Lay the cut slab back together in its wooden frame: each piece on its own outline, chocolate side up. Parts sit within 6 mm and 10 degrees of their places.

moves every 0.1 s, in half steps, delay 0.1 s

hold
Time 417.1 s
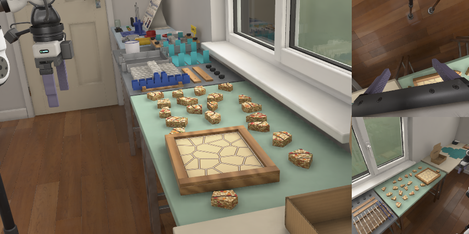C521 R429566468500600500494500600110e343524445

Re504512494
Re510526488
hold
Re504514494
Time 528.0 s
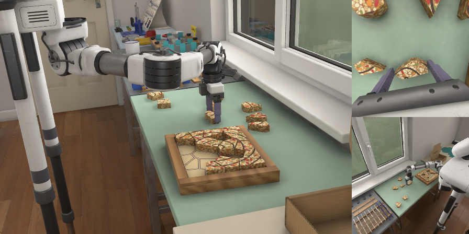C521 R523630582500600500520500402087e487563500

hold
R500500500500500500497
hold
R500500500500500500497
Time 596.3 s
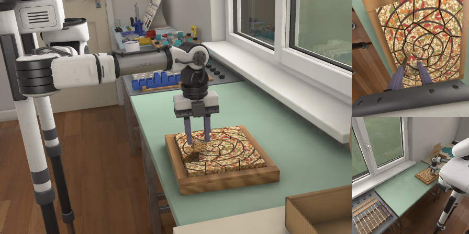C521 R505613494501600500600499509037e419550464

R484510482500512500500
hold
hold
hold
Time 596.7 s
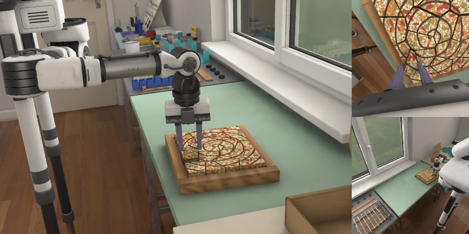C521 R500614490500600500600500498037e413550464

R500504500
R500510500
R500516500
R500520500
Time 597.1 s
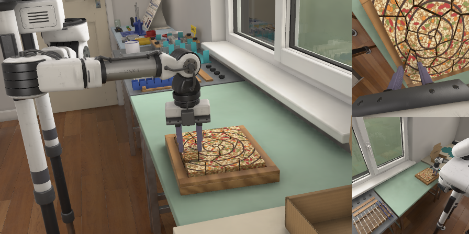C521 R500616490500600500600500498037e414551464

R500520500498500500500
R500518502
R500512502
R502506500500500500506
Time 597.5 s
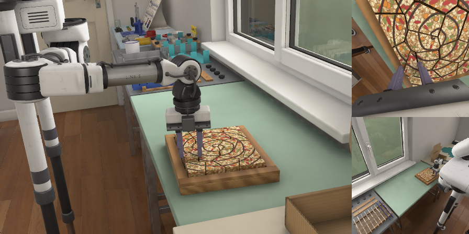C521 R500620490500600499600500498037e414553464

hold
hold
hold
hold
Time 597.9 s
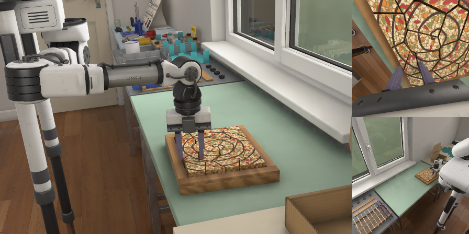C521 R501620490500600499600500498043e414553464

hold
R498482500
R498462500502500500500e496478502
R492440504e490464504
R488430508e488466504
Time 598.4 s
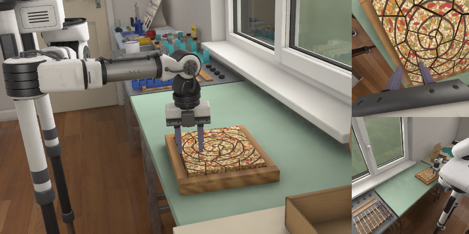C521 R500615490500600500600500498043e414551464

R490454508e492498500
R496484504e498528496
Re506542496
R492486506500500500540
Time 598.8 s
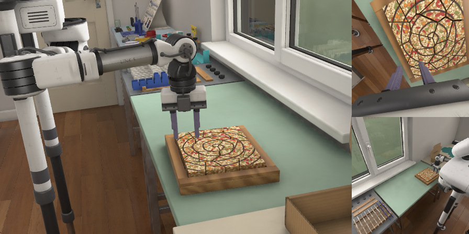C521 R499606491500600500600500498043e412552464

R470446523500500500540
R447414537500500500540e464450509
R433410547500500500540
R431424551500500500540
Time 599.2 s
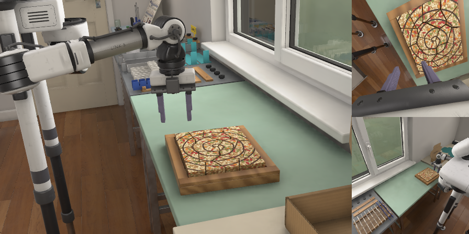C521 R491593497501600500600499498064e408547464

R435444549500500502539
R449464539e476496504
R472484521e490508500
hold
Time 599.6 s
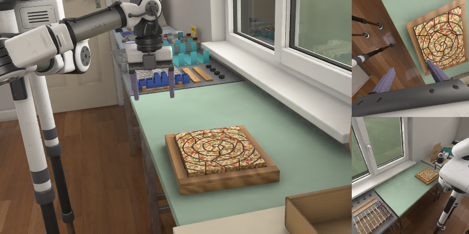C521 R479582506501600499600499498088e400542466

hold
hold
hold
hold
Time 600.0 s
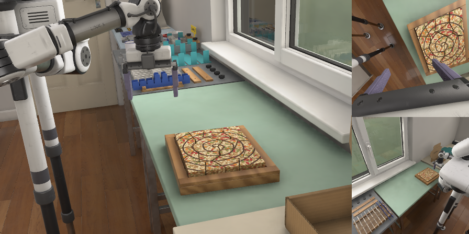C521 R478582506500600500600500498110e399543466

hold
hold
hold
hold
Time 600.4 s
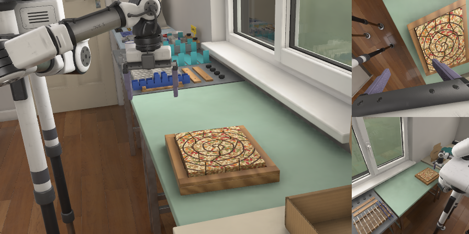C521 R478582506500600500600500498110e399543466

hold
